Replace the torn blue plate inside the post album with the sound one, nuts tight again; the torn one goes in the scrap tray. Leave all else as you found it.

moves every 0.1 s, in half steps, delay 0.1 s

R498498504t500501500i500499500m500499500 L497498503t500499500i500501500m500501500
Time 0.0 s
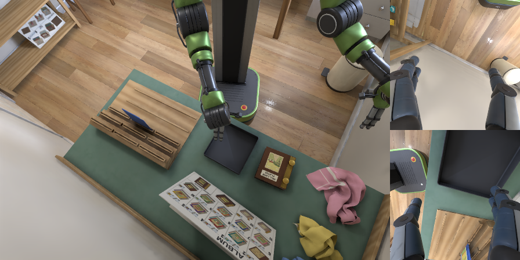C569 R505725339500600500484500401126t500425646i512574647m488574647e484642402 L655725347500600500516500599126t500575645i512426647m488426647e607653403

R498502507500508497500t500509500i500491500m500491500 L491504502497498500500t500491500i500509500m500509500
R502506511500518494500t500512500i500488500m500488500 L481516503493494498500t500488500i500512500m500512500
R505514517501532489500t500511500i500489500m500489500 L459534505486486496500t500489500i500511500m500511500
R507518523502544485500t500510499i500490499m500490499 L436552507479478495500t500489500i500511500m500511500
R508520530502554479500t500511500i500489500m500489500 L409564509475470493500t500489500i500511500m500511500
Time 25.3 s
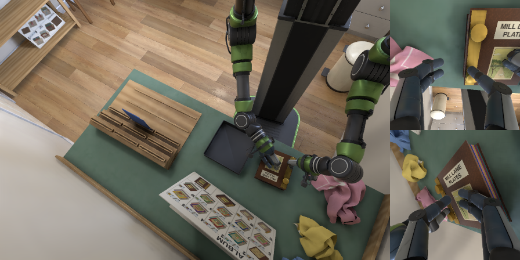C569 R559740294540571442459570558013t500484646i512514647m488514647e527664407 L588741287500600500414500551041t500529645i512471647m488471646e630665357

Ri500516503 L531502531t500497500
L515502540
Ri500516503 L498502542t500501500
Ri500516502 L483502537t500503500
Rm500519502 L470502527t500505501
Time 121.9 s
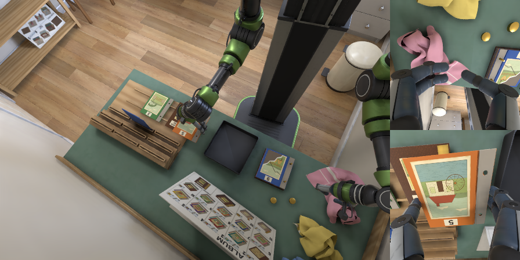C569 R471735343501600500588499452125t500427645i512569647m488569647e533664405 L604725261500600500410500543021t500519629i512481631m488481630e629663340

R437500543500502500500
R413502562
R405502567499504501500
R404504570
R403504569
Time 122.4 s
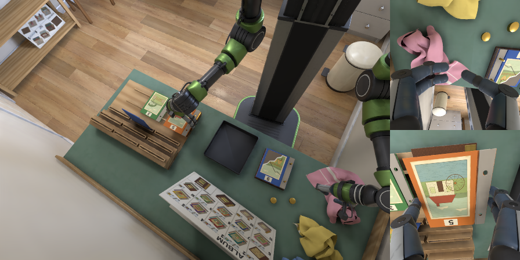C569 R455736354502600499587498450125t500427645i512569647m488569647e533665402 L604725261500600500410500543021t500519629i512481631m488481630e629663340

R403504569501502501500
R403502569
R403504569501502501500
R402504567
R402504567
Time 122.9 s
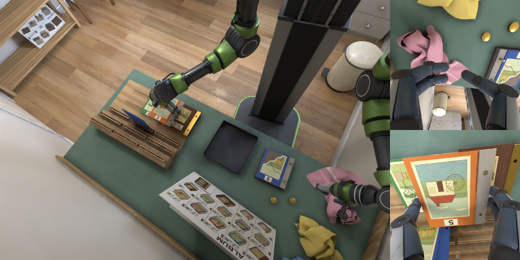C569 R435737368502600499586498449125t500427645i512569647m488569647e525665397 L604725261500600500410500543021t500519629i512481631m488481630e629663340

R400504566
R400506566
R402506564
R400508563
R401508560
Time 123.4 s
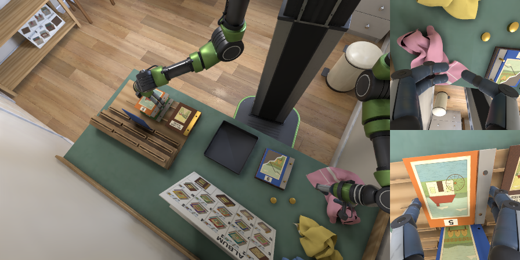C569 R412739382502600499586498449125t500427645i512569647m488569647e510663393 L604725261500600500410500543021t500519629i512481631m488481630e629663340

R399510559
R401510557
R404512555
R413512549
R430520539500498503500
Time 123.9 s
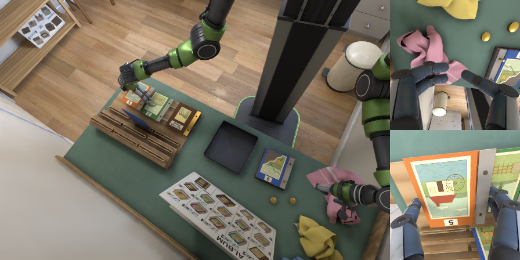C569 R394742393502600499586498449125t500427645i512569647m488569647e489657394 L603725262500600500410500543021t500519629i512481631m488481630e629663340

R452526527
R475528514
R490526507501500501500
R500526503
R501524501
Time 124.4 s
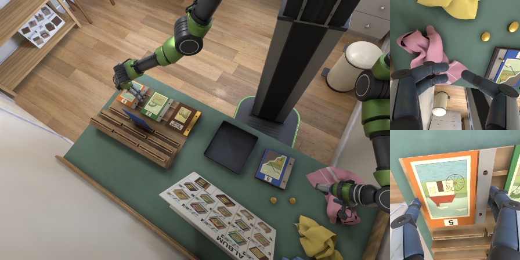C569 R388748396501600500587499450125t500427645i512569647m488569647e478651394 L603725262500600500410500543021t500519629i512481631m488481630e629663340

R501516501
Rt500509503m500495501
hold
hold
hold
R501498501
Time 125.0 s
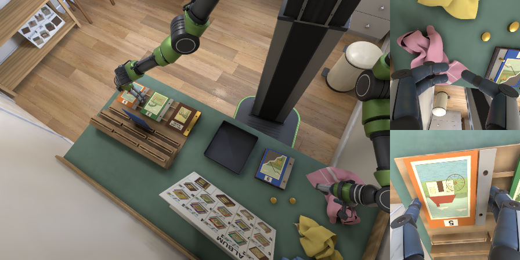C569 R387749396501600500587499450125t500427645i512569647m488569647e476649394 L604725262500600500410500543021t500519629i512481631m488481630e629663340

hold
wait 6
Rt500506502i500494502m500496501 L488504514
Rt500502501i500498501m500499501 L473510527
Rt500499500i500501500m500501500 L454516544
R501496501t500498500i500502500m500502500 L442520552
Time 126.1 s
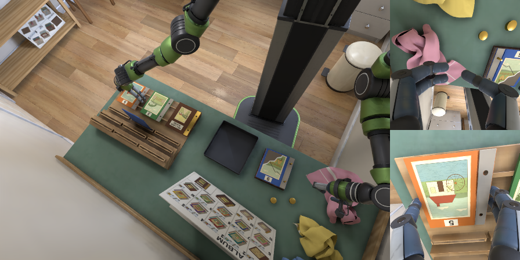C569 R387749396501600500587499450126t500426645i512570646m488571647e476650394 L598727266500600500410500543021t500519629i512481631m488481630e628664343

R503488500t500497499i500503500m500503500 L447518548
R504476502t500496498i500505499m500505499 L457514539
R506464500t500492496i500509496m500509496 L464512535
R506454500t500494497i500508496 L461516538
R503448500 L445522552
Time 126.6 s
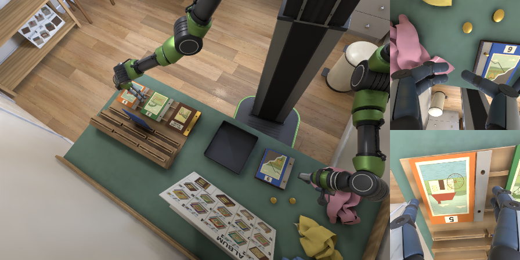C569 R387745396501600500586499450126t500419642i512579644m488579644e481652394 L590730274500600500410500543021t500519629i512481631m488481630e628664349

R503448500 L429532567
R501452501 L427536566
R501458501 L438540556
R501470501 L460542536
L482540519
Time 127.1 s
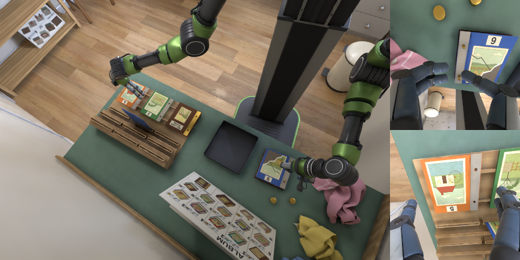C569 R387736396501600500587499450126t500418641i512581642m488581642e485654394 L576738286501600500410501544021t500519629i512481631m488481630e629665354

L495528507
R503496500
hold
hold
L503500503
hold
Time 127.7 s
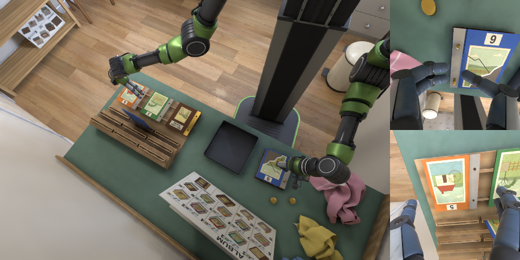C569 R387735396501600500587499450126t500418641i512581642m488581642e485655394 L576741286500600500410500543021t500519629i512481631m488481630e629665354

hold
hold
R504496502 L506500500
hold
L506500500
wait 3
